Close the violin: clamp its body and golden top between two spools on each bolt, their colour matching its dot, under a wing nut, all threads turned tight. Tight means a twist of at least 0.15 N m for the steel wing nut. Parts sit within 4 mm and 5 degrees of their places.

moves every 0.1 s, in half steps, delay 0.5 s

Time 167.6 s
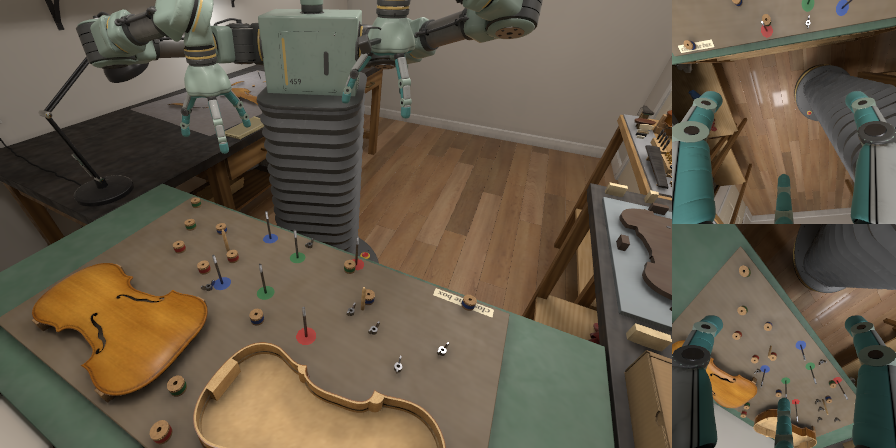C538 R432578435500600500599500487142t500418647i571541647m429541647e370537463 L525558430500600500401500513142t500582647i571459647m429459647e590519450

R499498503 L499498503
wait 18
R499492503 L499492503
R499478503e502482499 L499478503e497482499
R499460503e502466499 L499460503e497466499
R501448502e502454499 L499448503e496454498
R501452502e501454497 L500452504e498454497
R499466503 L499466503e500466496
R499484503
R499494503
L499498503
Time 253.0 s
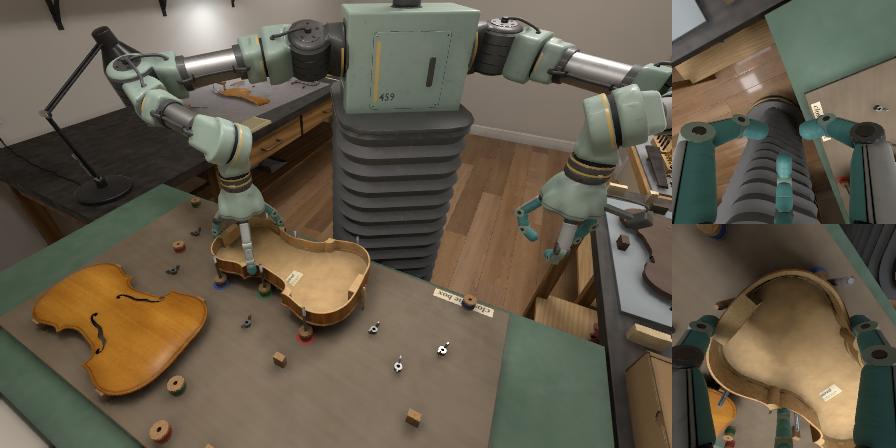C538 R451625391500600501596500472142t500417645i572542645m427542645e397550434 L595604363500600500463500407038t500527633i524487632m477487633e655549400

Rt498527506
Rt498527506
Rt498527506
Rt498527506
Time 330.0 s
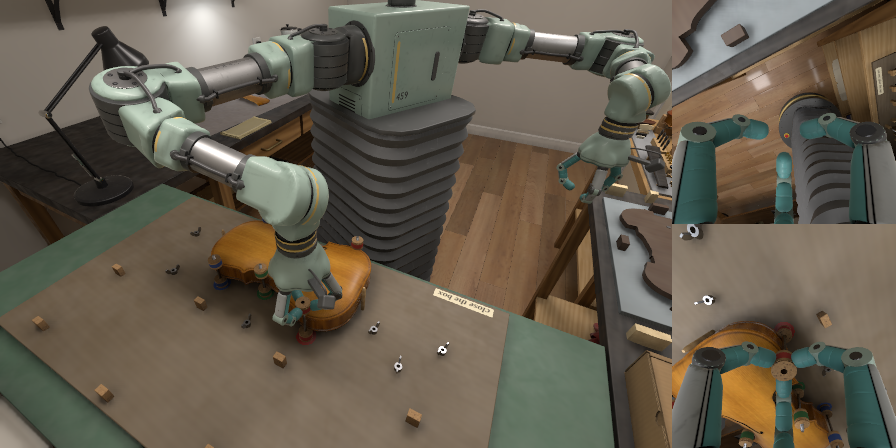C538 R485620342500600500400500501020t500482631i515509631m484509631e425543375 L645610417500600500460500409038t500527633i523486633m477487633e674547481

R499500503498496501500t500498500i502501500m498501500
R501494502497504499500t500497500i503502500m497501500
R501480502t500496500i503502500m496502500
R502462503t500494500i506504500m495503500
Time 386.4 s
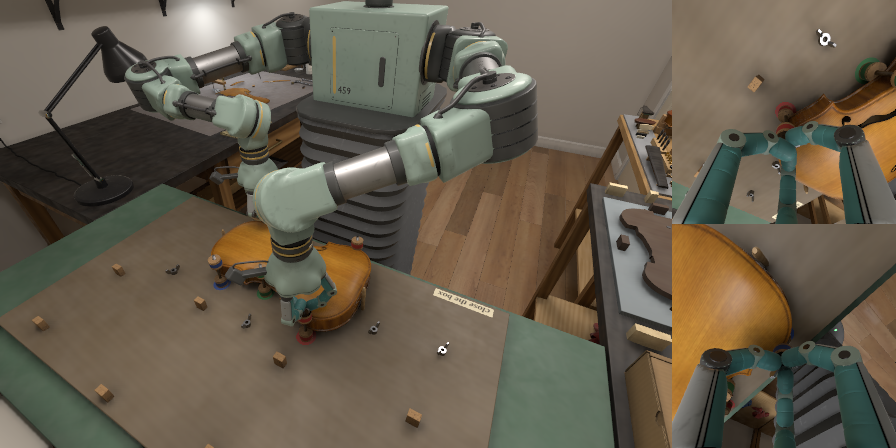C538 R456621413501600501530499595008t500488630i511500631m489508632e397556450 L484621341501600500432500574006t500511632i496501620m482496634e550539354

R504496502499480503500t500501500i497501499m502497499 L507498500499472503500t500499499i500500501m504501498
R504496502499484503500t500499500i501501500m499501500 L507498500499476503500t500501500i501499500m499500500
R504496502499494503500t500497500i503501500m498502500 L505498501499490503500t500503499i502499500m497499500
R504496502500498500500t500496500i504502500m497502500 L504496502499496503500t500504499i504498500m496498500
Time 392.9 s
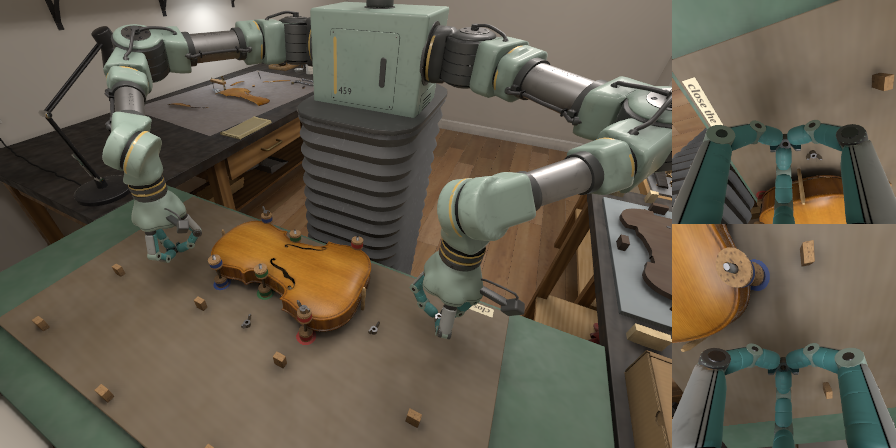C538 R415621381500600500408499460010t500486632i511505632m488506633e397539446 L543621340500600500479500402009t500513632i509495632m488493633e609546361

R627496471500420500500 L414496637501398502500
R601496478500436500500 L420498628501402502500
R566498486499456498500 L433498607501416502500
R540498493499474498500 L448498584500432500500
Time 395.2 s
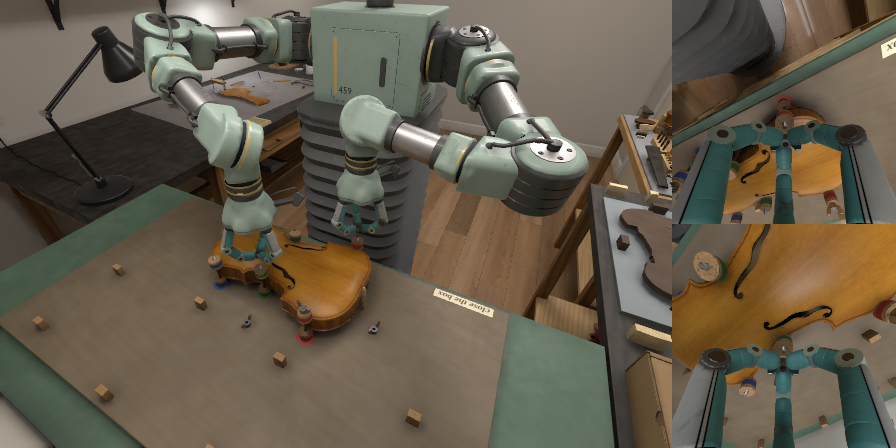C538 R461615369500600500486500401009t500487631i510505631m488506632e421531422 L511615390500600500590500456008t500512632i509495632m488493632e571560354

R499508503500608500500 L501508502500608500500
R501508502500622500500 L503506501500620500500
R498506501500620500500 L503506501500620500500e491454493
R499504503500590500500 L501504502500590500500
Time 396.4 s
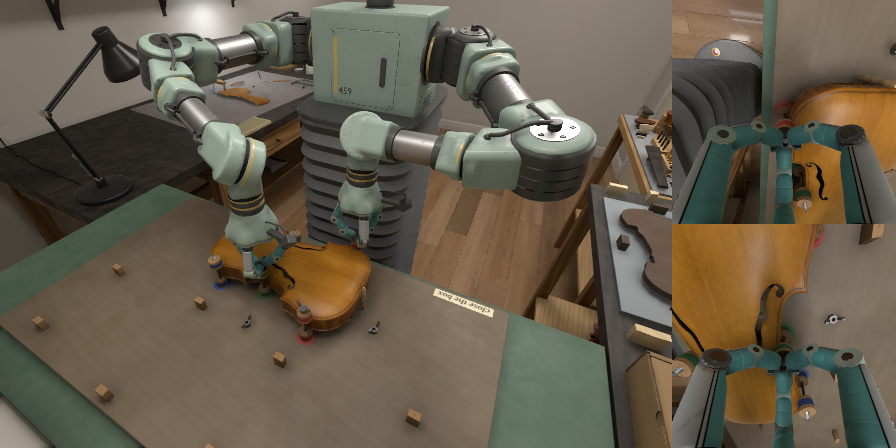C538 R461621368500600500409500458008t500487631i510505631m489506632e421539421 L512621390500600500511500401008t500512632i508495632m488493632e570552353

R499498503500644500500m520489482 L498498501499644498500t500486490e484448496
R499498503500650500500i481494485 L498498501500650500500
R499496503499652498500 L498498501500652500500
R499496503497652499500 L497498502498652501500
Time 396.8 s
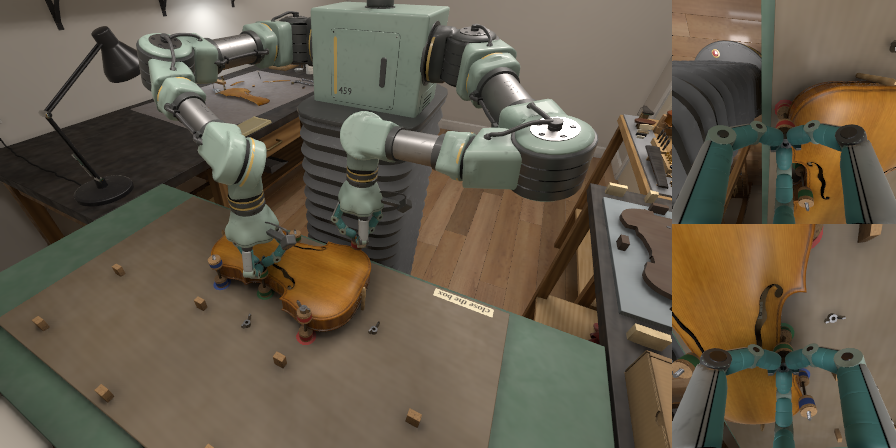C538 R461621368500600500407500462008t500488631i510505631m489506632e421539421 L512621390500600500506500400008t500512632i508495632m488493632e570552353

R499496503500652500500 L497498502498652501500e472442503
R499496503500652500500 L497498502498652501500
R499496503500652500500 L497498502500652500500
R500496504500652500500 L498498504500652500500
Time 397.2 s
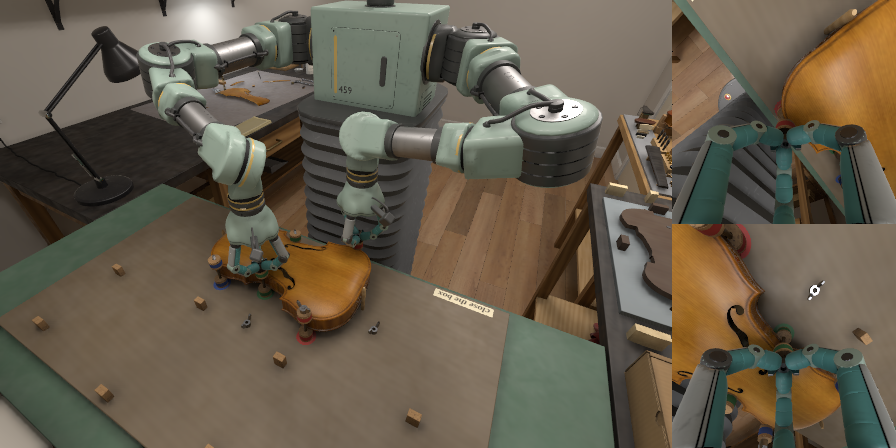C538 R461621368500600500406500533008t500488631i510505631m489506632e420543422 L512621390500600501439501421008t500512632i509495632m488493632e568545352

R500496504500652500500 L498498504500652500500
R500496504500652500500 L498498504500652500500
R500496504500652500500 L499498505498652501500e468448512
R501496502500652500500 L499498505498650501500
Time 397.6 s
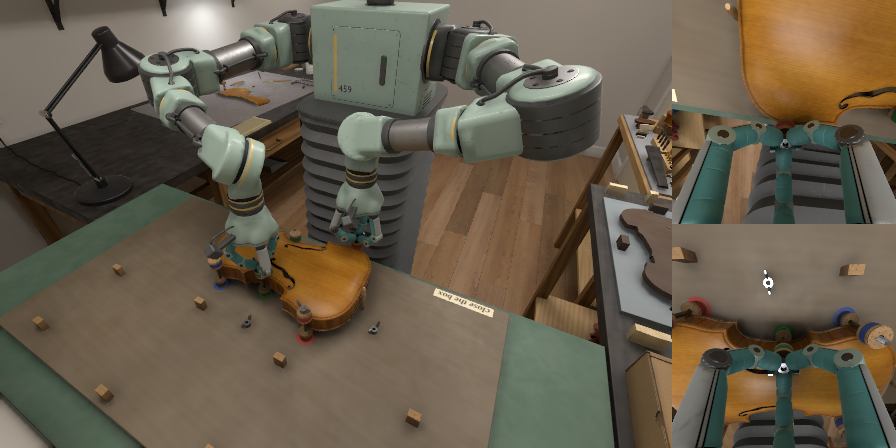C538 R461621368500600500460500592008t500488631i510505631m489506632e419547423 L511621389500600500400500490008t500512632i508495632m488493632e565536352

R501496502500652500500e506546506 L499498505500650500500e471460510
R501496502498652501500 L499498505500650500500e479474508
R501496502498652501500 L500498504500652500500e490490503
R501496502498652501500 L500498504500652500500e498500501
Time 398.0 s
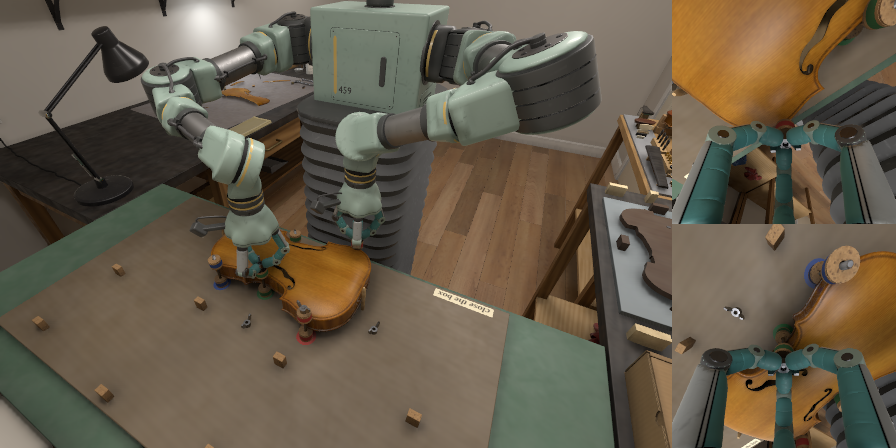C538 R461621369500600500539500592008t500488631i510505631m489506632e419552424 L511621389500600500425500566008t500512632i508495632m488493632e560528354

R501496502499652498500e508530502 L500498504500652500500e498500501
R501496502499652498500 L502500503500652500500e502502499
R501496502500644500500t500508495i486495490m515491488 L502498503500644500500t500490493i487507490m517509487
R500494500500602500500t500503498i494498497m506497496 L503496501500602500500t500496498i495503497m506503496
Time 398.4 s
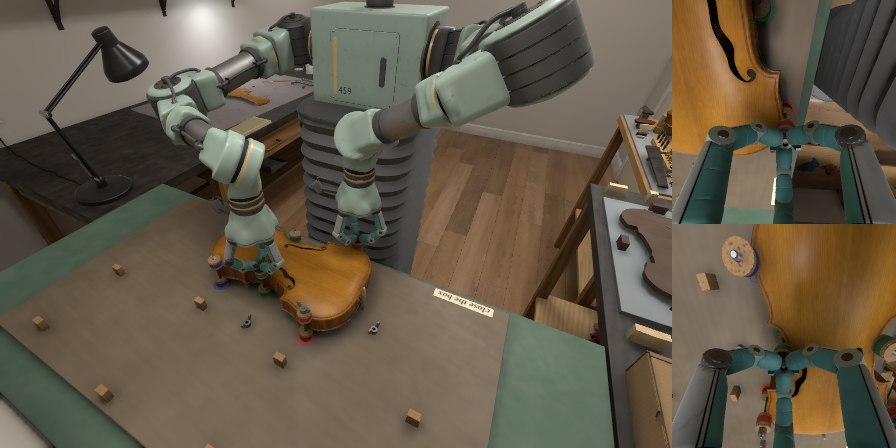C538 R461621369500600500594500534008t500488631i510505631m489506632e419559425 L511621390501600500497500600008t500512632i508495632m488493632e556521355

R498492501500554500500t500499500i501500500m499500500 L503494501500554500500t500501500i501500500m499500500
R498490501500514500500t500498500i502501500m498501500 L502492499502514499500t500502500i502499500m498499500
R498492501500494500500t500497499i502502499m497501499 L503494498500494500500t500503500i503498500m497499500
R500494500500488500500t500496500i502503499m497502499 L503494498500488500500t500504499i503498499m496498499
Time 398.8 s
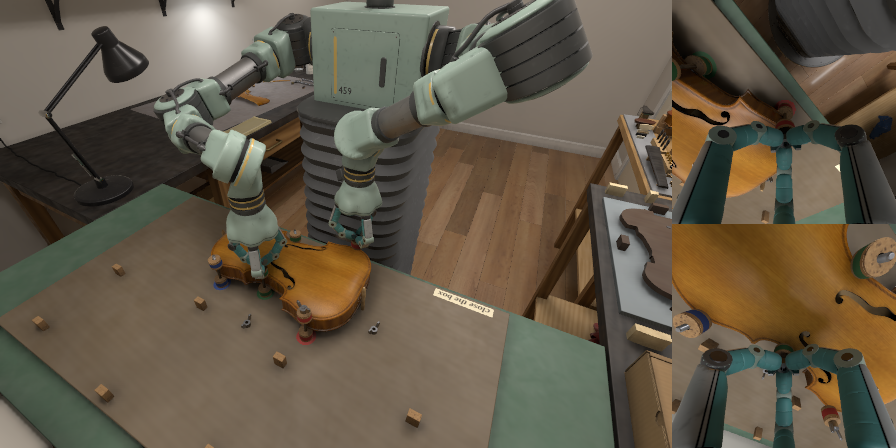C538 R461621369500600500589500454008t500488631i510505631m489506632e420564426 L511621390500600500571500571008t500512632i508495632m488493632e555520356

R501496502500478500500t500487501i510508500m490506500 L502496499500478500500t500512500i513492499m490494499
R501496502500442500500t500485502i512509500 L502496499500440500500t500515499i515491499m492495500
R501496502500400500500i512509501m493504501 L501496502500398500500t500513500
R501496502498366501500t500497501i504503501 L499498503500364500500t500504500i505497501
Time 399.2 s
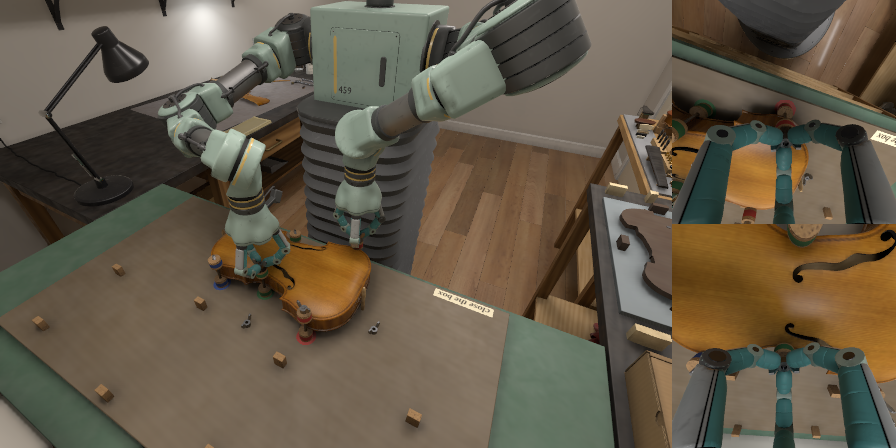C538 R461621369500600500562500422012t500487631i513505632m488507633e421567426 L511621390500600500594500534011t500514633i510495633m487492633e554518356

R502498503500348500500t500502500i500500501 L502498503500348500500t500498500i500500501
R502498503500342500500 L502498503500342500500i498501501
R500498504500340500500i498499500 L502498503500340500500
R499496503500340500500 L501498502500340500500
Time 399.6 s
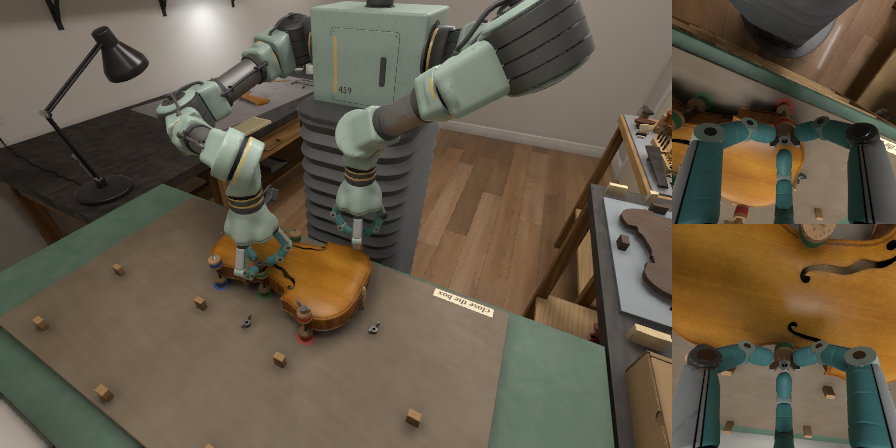C538 R461620369500600500571500430031t500476632i520511632m480511632e421565426 L511620390500600500589500545031t500524633i519489632m480488632e555519356

R499496503500340500500 L501498502500340500500
R499496503500340500500 L499498503498340501500
R501498502500340500500 L499498503497340499500
R501496502500340500500 L500498504499340498500
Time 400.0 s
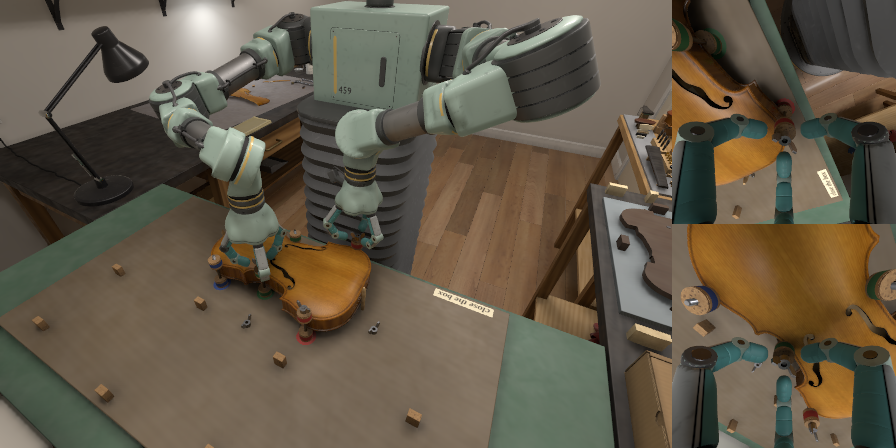C538 R461620369500600500600500498038t500473633i524514633m478513632e419559425 L511620390500600500533500594038t500528633i524486633m478487632e560526354

R501498502500340500500 L501498502500340500500
R499498503500340500500 L501498502500340500500
R499498503500340500500 L501498502498340501500
R499496503500340500500 L499498503498340501500
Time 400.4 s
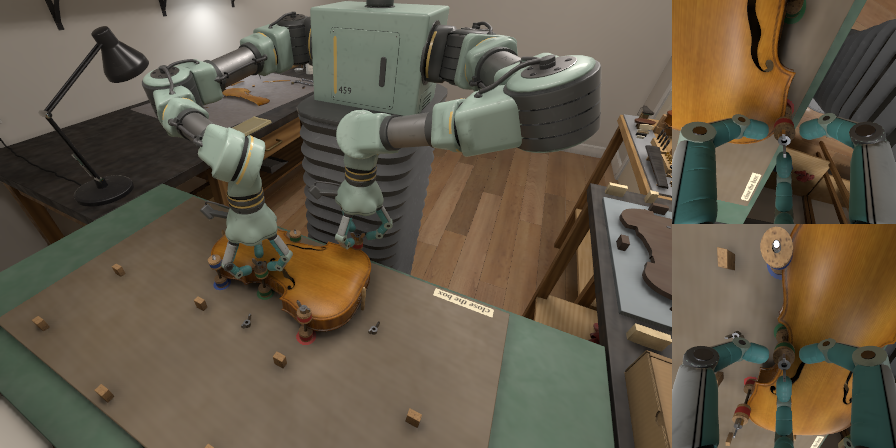C538 R461620369500600500567500575037t500473633i523514633m478513632e419552424 L511620390500600501450500586037t500527632i523487633m478487632e565535352

R499496503500340500500e508478493 L499498503500340500500
R499496503500340500500 L499498503500340500500
R500498504500340500500 L501498502500340500500
R502498503500340500500 L501498502499340498500
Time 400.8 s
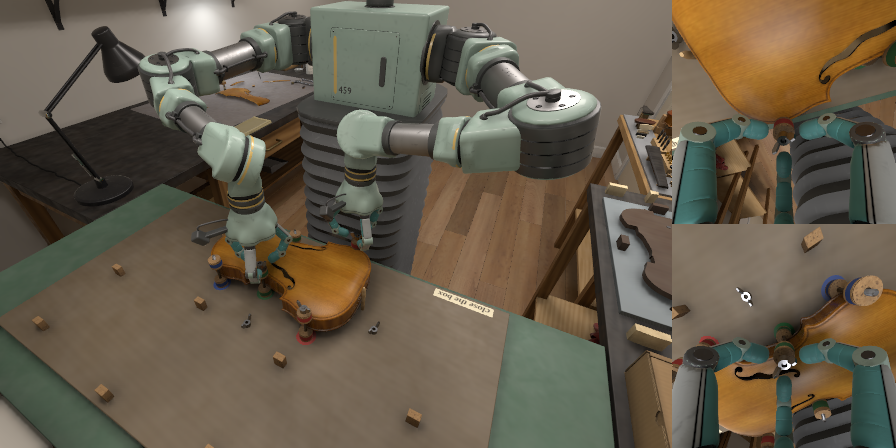C538 R461620369500600500486500599037t500473633i523514632m478513632e419546423 L511620390500600500402500518037t500527632i523487633m478487632e568545352

R501498502500338500500 L502498503499340498500
R499496503500338500500 L500498504500340500500
R499496503500340500500 L500498504500340500500
R499496503500340500500 L499498503500340500500
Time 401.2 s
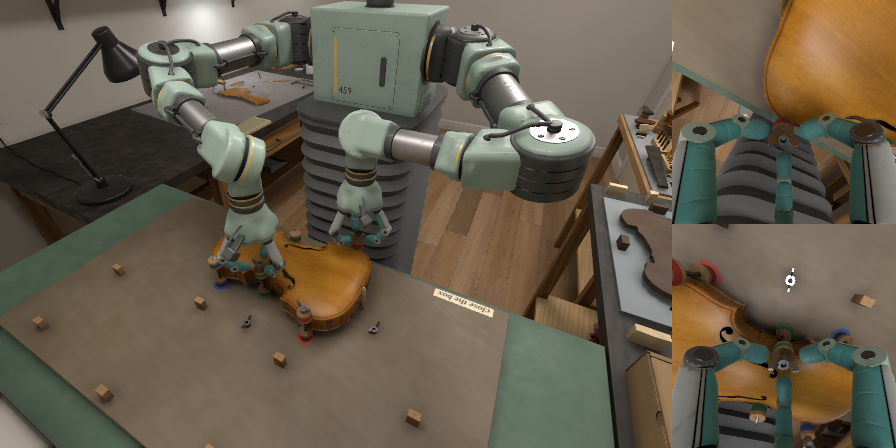C538 R461620369499600500416500554037t500473633i523514632m478513632e420542422 L511620390500600500423500437037t500527632i523487633m478487632e570554353

R499498503500348500500t500504500i497498500m503498500 L499498503500348500500t500496500i496502500m504502500
R499498503500392500500i496497500m504498500 L499498503500392500500i496503500
R499500503500442500500t500504500m504498500 L499500503500442500500t500496500i496503500m504502500e499512505
R499500503500484500500t500503500i496497500m504498500 L499500503499484498500t500497500i496503500m504503500
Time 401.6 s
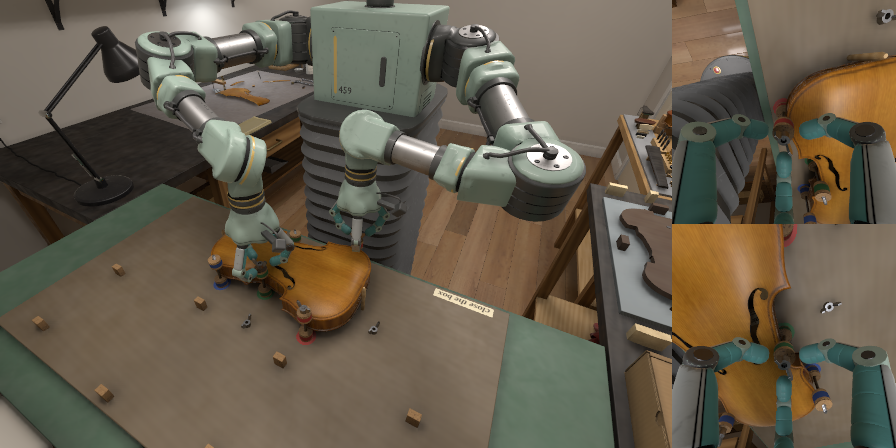C538 R461620369500600500404500471037t500473633i523514632m478513632e421538421 L511620390500600500498500400037t500527632i523487633m478487632e571563355

R499500503500504500500t500503500i496498500m504497500 L499500503499504498500t500497500i495502500m504503500
Rt500503500i496498500m504497500 Lt500497500i495502500m504503500e499486494
Rt500504500i496498500m504497500 L501498502500506500500t500496500i495502500m505502500
R502498503t500504500i496498500m501500500 Lt500496500i496503500m500499500
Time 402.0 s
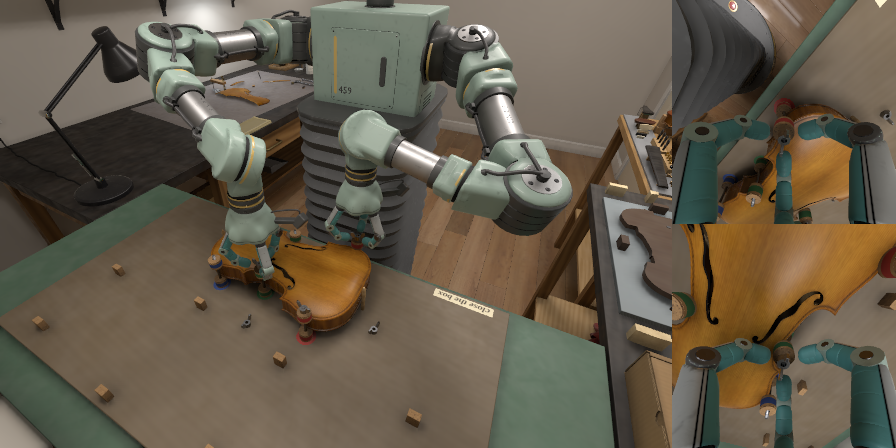C538 R461620369500600500455500411032t500476633i521512633m479512633e422534421 L511620390500600500571500429032t500524632i521488633m480488633e572572358

Rt500504500i496498500m499500500 Lt500496500i496503500
Rt500504500i496498500 Lt500496500i496503500
Rt500504500i496497500 Lt500496500i498501500
Rt500504500i496497500 Lt500496500i500500499
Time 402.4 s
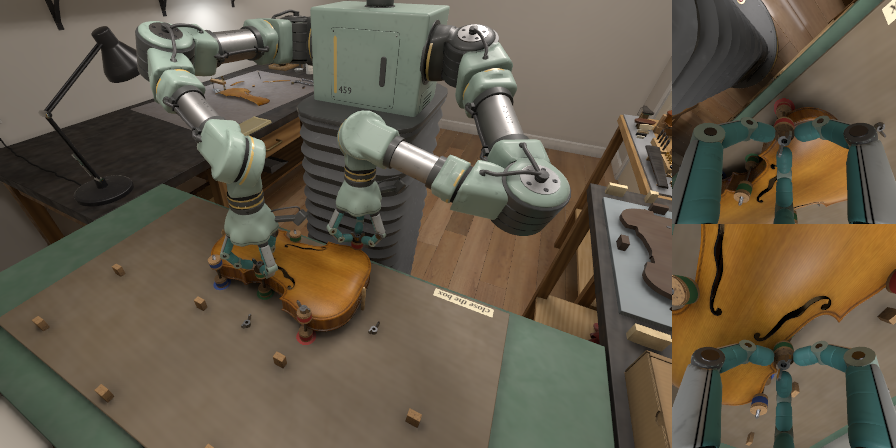C538 R461621369500600500460500408023t500480633i517510633m484509633e422534421 L511621390501600500575500434023t500521633i516491633m483491633e572571357

R499498503500516500500t500505500i500500499 L499498503498514501500t500495500
R499498503500558500500t500503497i495497496m506496496 L499498503500558500500t500497498i494504496m506503497
R499498503500604500500t500508493i488493489m514492490 L499498503500604500500t500493494i486508490m514507491
R499498503500638500500t500513489i481489484m520488484e493526504 L498498504500638500500t500488489i480512483m520511484
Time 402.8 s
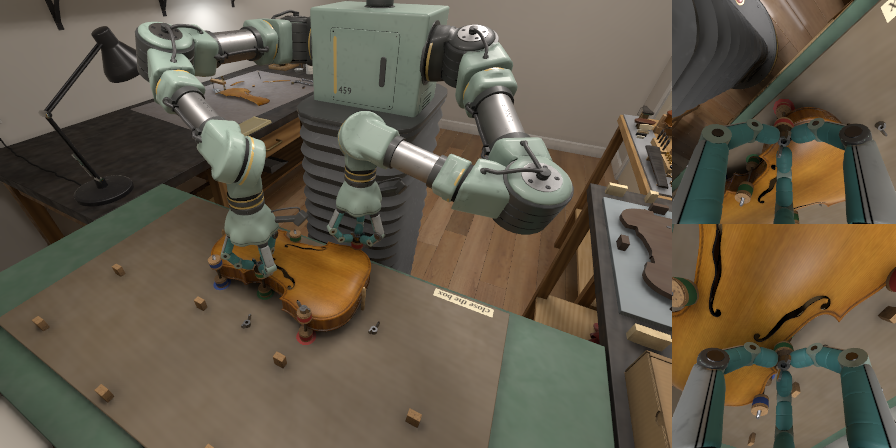C538 R461621369500600500460500409017t500484633i513507633m484510633e422534421 L511621390501600500574500433017t500516633i512493633m483491633e572570357

R498496504500654500500t500513490i482489484 L498496504500654500500m519509485
R498494504500660500500t500514490m514489488 L498494504500660500500t500488492i481511485m516505490
R499494505498662501500i483488485 L498494504500662500500t500487491i480512483m517505489
R499494505498662501500 L499494505500662500500
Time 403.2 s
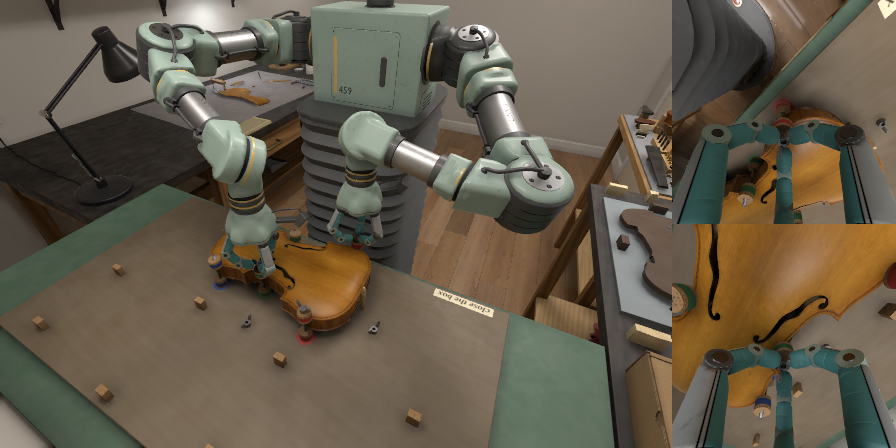C538 R461621369500600500452500412014t500488633i511507633m484510633e422535421 L511621390500600500569500427014t500512633i512493633m483491633e572569357

R500496504498662501500 L499496505501660502500m517504488
R500496504500662500500 L499496505501660502500i480513482
R501496506500662500500 L500496504501662502500
R500496504500662500500 L500496504500662500500
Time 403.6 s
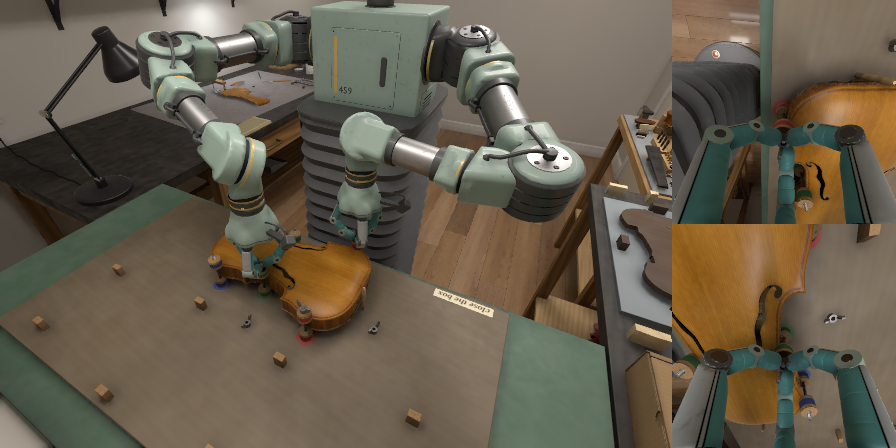C538 R461621368500600500405500470008t500488632i509506631m489508631e421538421 L511621389501600500498500400008t500511631i510494632m487496630e571561354

R502496503500662500500e499538503 L500496504500662500500
R502496503500662500500t500514489i483488484m513488488 L500496504500662500500
R502496503500662500500 L502496503500662500500i480514482m518503488
R502496503498662501500 L502496503501662502500
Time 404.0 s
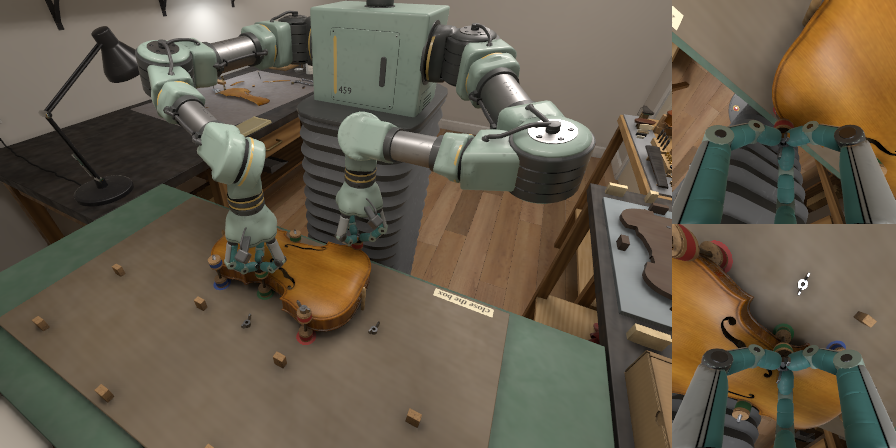C538 R461621368500600500416500554008t500488632i509506632m489508631e420542422 L511621389500600500423501437008t500511631i510494632m487496631e569551353

R503496501500662500500 L502496503501662502500
R503496501500662500500 L502496503500660500500
R503494501500662500500 L501496502500660500500
R502494499500662500500i484487484e506544503 L501496502500660500500i481515482m518502488e470438508
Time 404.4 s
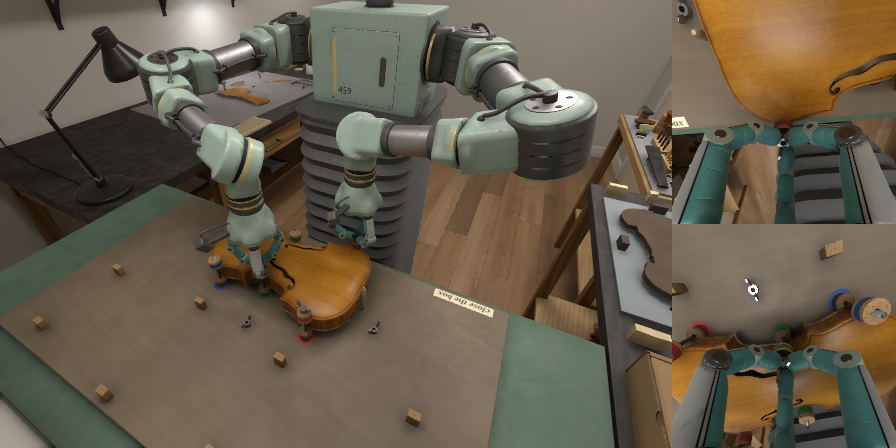C538 R461621369500600500487500599008t500488632i509506632m489508631e419547423 L511621390501600500402501519008t500511631i510493632m487496631e566543352

R502494499500662500500 L501496502502662499500
R500494500500662500500 L500496500502662499500
R500496500498662501500t500515488m512488489 L500494500500662500500
R499494498498662501500 L500494500500662500500
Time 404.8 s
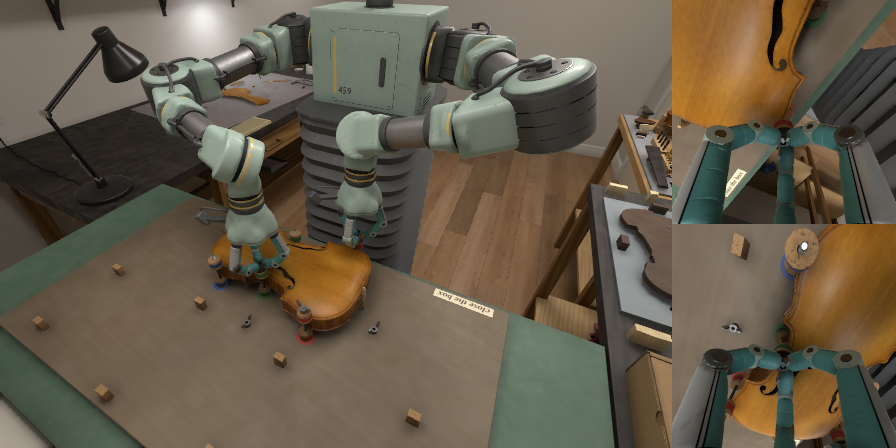C538 R461621369500600500568500573008t500488632i509506632m489508631e418552424 L511621390500600500452500588008t500511632i510493632m487495631e563534353

R497494499498646501500t500510492i489491490m508492493 L500494500500646500500t500492494i487510489m511503493
R497494499499598498500t500502498i497498498m502498498 L498494501499598498500t500498499i496503498m503500499
R498494501499548498500t500499500i501500500m499500500 L498494501499548498500t500501500i500499500m499499500e497494502
R498494501500512500500t500497500i502501500m498501500 L498494501499510498500t500502500i502499500m498498500
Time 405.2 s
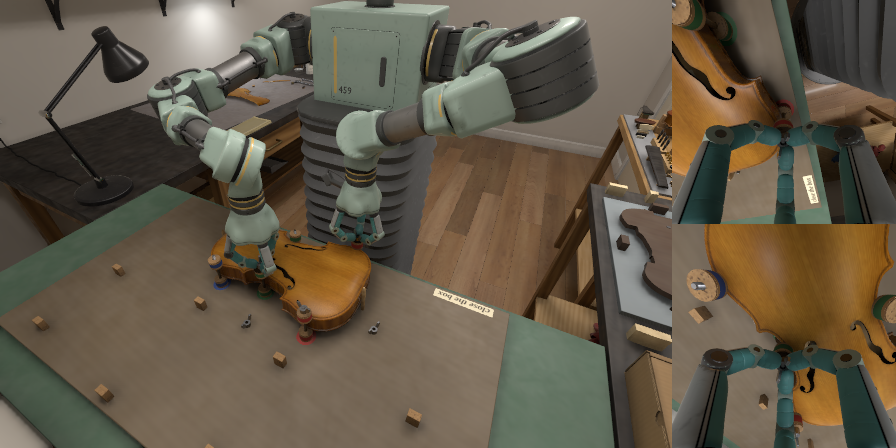C538 R461621369500600500600500495008t500488632i509506632m489508631e419559425 L511621390500600500536500593008t500511632i510494632m488495631e558525354

R497494502500494500500t500497500i503502500m496501500 L498494501500494500500t500503499i503498499m497498499e517520493
R498494501500488500500t500495500i505504500m494502500 L498494501500488500500t500506499i505497499m496496499
R499494503500472500500t500488501i513508500m486506501 L499496503500474500500t500515499i511493499m489491500
R500496504500432500500i511506500m485506501 L499498503500434500500t500513500i510494500m488489501
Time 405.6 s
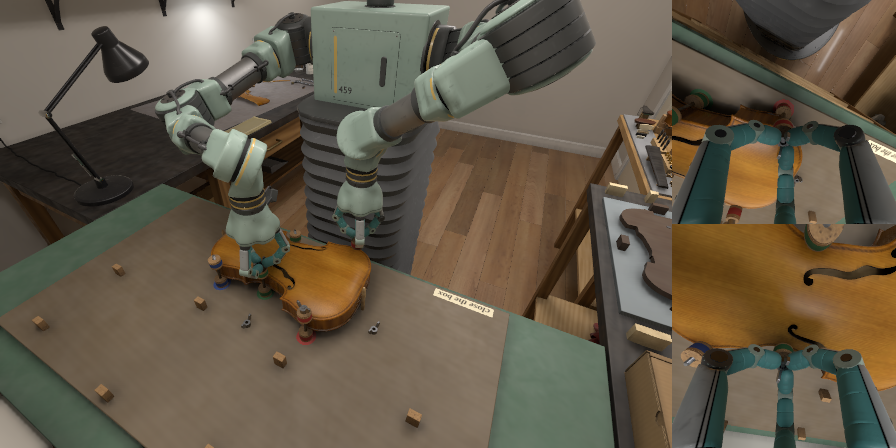C538 R461621369499600500567500426008t500488632i509506632m490508631e421565426 L511621390500600500591500541008t500511632i510494633m487496632e554517357

R500496504500392500500t500493500i508504500m491503501 L500498504500390500500t500508501i507496500m492493501
R499498503500360500500m498500500 L502498503500360500500m499498501
R501498502500348500500m502498500 L502498503500346500500
R501498502500342500500 L501498502500342500500
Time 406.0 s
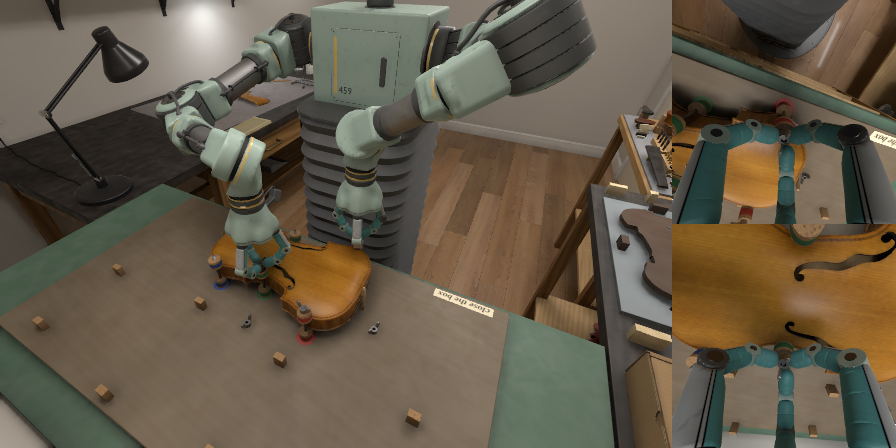C538 R461620368500600500565500424016t500484633i513508632m487510632e420565426 L511620390500600500593500538016t500515632i513492632m484494631e555519356

R501496502500340500500 L501498502499340498500
R499496503500340500500e500466493 L501498502499340498500m501501500
R500496504500340500500 L501498502499340498500
R502498503500342500500 L501498502498342501500
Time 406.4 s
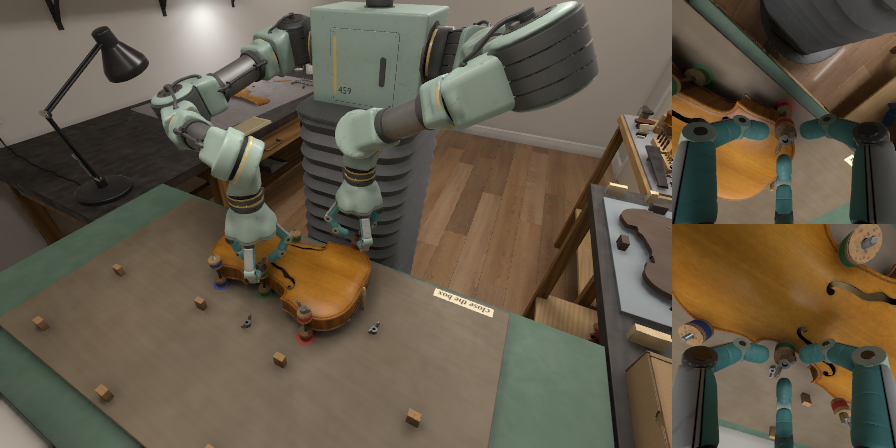C538 R461620369500600500592500461039t500474633i523513633m475515633e419561425 L511620390500600500566500575039t500527633i523487632m474485632e558524354

R502498503500344500500 L501498502498344501500e521548497
R501498502500344500500 L500498504498344501500
R499496503500342500500 L500498504500342500500
R499496503500342500500 L500498504500342500500
